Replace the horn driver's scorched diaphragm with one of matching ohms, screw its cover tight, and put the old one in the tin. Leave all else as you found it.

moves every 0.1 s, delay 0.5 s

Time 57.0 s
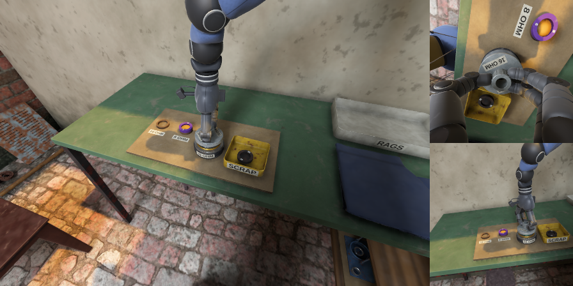C545 R495601365500600500508500600026t500473658i515521660m485522660e585457333

R499505499
R499504499
R499502499499500500500
R499499499497500500500
hold
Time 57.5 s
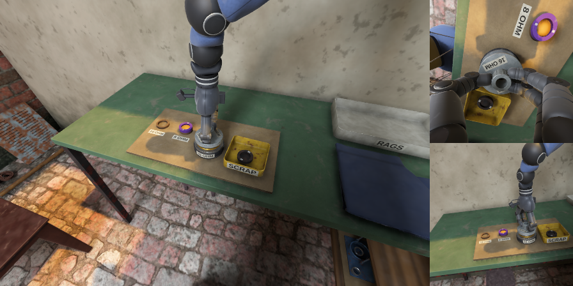C545 R495603365500600503508497600026t500473658i515521660m485522660e584457334

hold
R500499499500511499500t500509496i500493498m500494498
R500499499499523499500t500510495i500493497m500493497
R500499499499536500500i500492497e506509507
R500499499500545500500
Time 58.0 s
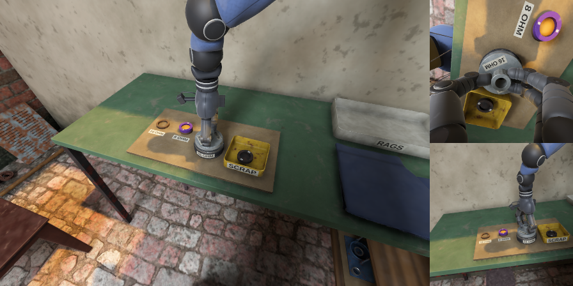C545 R495604365500600501508499600026t500473659i515520660m485522659e584459335

R499499499500549500500
R499499499499549500500e509513508
R499499499499549500500
R499499499500550500500
R499499499500550500500e508513508
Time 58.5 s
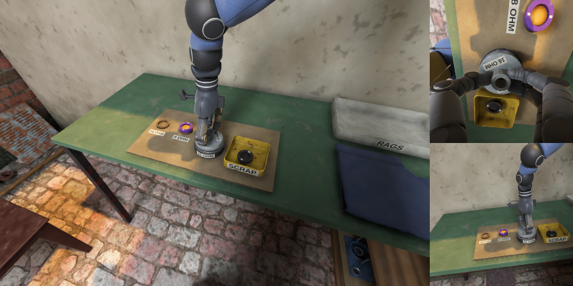C545 R495605365500600500545500589026t500473659i515520660m485522660e586461337

R499499499500549500500
R498499499500549500500e507512507
R498499499500550500500
R498499499500550500500e508512507
R498499499500549500500
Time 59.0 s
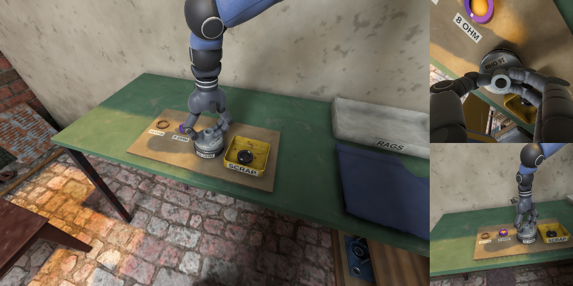C545 R495604365500600501598500520026t500473659i515520660m485522660e589467341

R498499499500549500500e507512507
R498499499500549501500
R498499499500550500500e507511506
R498499500500550500500
R498499500501550500500e505511506
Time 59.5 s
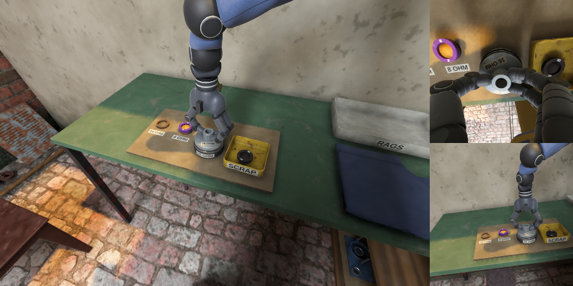C545 R495604365501600500577500436026t500473659i515520660m485522660e592472344

R498499500501549500500
R498499500500549500500e504510505
R498499500500549500500
R498499500501550499500
R498499500500550499500e502511506
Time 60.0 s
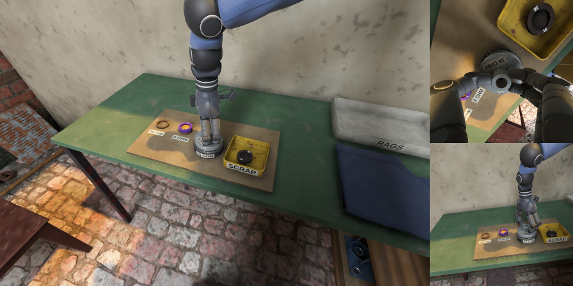C545 R496605365500600499498499400026t500473659i515521660m485522660e595478347

R498499501500549499500
R498499501500549499500e503510505
R498499501501550499500
R499499501501550499500e503509504
R499499501500549499500
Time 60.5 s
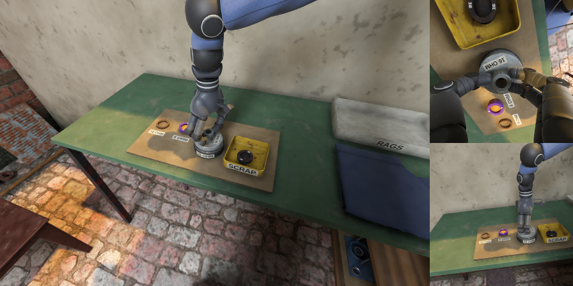C545 R495605365500600500420500440026t500473659i515520660m485522660e597483350

R499499501500549499500e503509504
R499499501500550499500
R499499500500550499500e502508504
R500499500499544500500
R500499500500525500500
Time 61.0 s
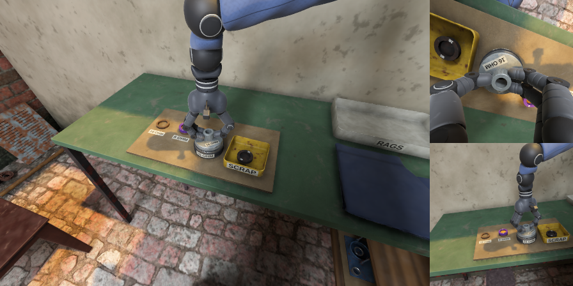C545 R495605365500600500403500524026t500473659i515520660m485522660e598488352

R500499500500509499500
hold
hold
R499498499500500500500
hold
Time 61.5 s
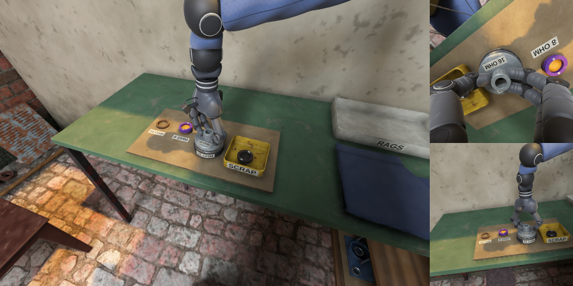C545 R495605365499600500453499588026t500473659i515520660m485522659e600492354

hold
hold
R500499499500498499500t500508496i500494497m500495498e499496498
R500499499499497499500t500503499i500498500m500498500e498491496
R500499499499496499500t500499500i500501500m500501500e497488495
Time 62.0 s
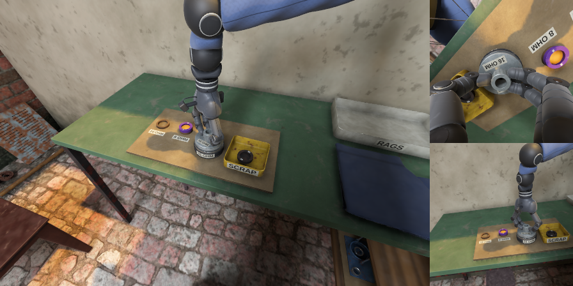C545 R495605365499600501456499590026t500473659i515520660m485522660e599492354

R500499499499492500500t500498500i500502500m500502500e498489495
R500499499500477500500t500497500i500504500m500504500
R499500499500461500500t500496500i500504500m500505500e499492496
R499499499500453500500i500509500m500506500
R499498499500451500500t500498500i500506500e498491495
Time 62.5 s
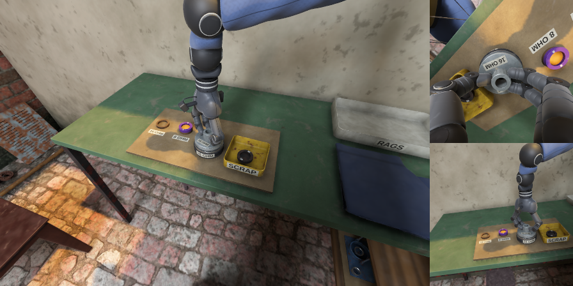C545 R495605365500600500453500588027t500472659i515521660m485522660e598488352

R499499499500451500500
R499499499500451500500t500501500e498492496
R499499499500451501500
R499499499500452501500
R500499499500453500500
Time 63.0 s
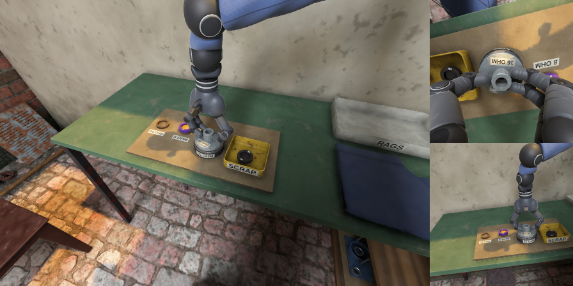C545 R495605365500600500409500541038t500468659i515529661m485529660e597483350

R499499499501453500500
R498499499501452500500
R499499499500451500500
R499498499500451500500e498493496
R499498499500451501500
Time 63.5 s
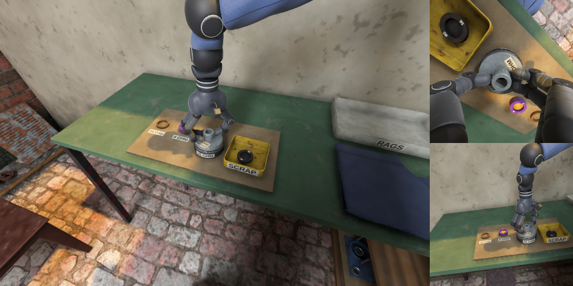C545 R495605365500600500410500456038t500469659i515530661m485530660e595479348

R499499499500451501500e497491495
R500500499501451500500
R499498499501451500500
R499499499500451500500e497492495
R499499499500451500500
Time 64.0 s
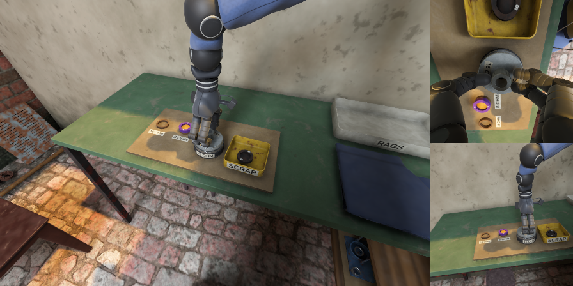C545 R495605365500600500478500403038t500469659i515530661m485530660e594476346

R499499499500451500500e496491495
R499498499500451501500
R499499499500450501500e496491494
R500499499501450500500
R499498499501449500500
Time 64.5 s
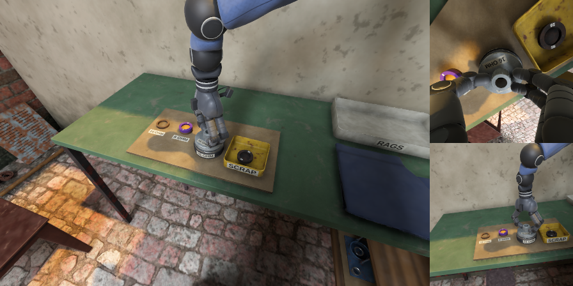C545 R495605365500600500562500421038t500469659i515530661m485530660e591470343

R499499499500449500500e495491494
R499500499500449500500
R499499499500449501500e494490493
R499498499500449501500
R500498499500449500500
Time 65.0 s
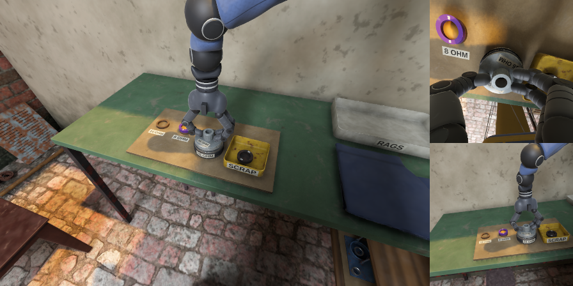C545 R495605365500600500600500501038t500469659i515530661m485530660e588465340

R500499499500449500500e492491494
R499499499500449500500
R498499499500455501500
R499499499500474500500
R500499499500491500500
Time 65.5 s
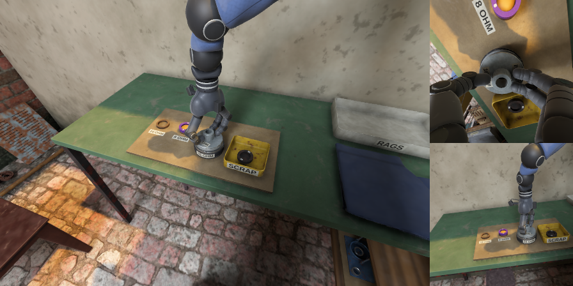C545 R495605365500600500559500581038t500469659i515530661m485530660e584459336

hold
hold
Rt500505499i500494499m500495500
Rt500505499
Rt500505500
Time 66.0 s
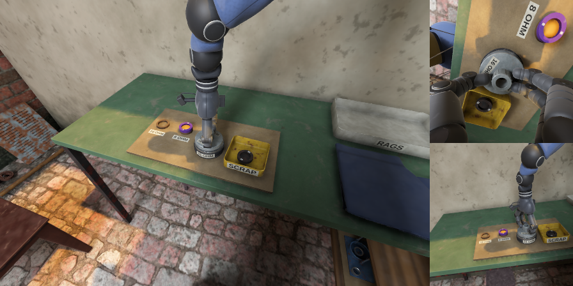C545 R495605365500600500502500600038t500469659i515530661m485530660e581456333

Rt500498500i500495500m500495500
Ri500495500m500495500
Rm500495500
Rt500501500i500500499m500500499
Rt500506498i500498498m500498498
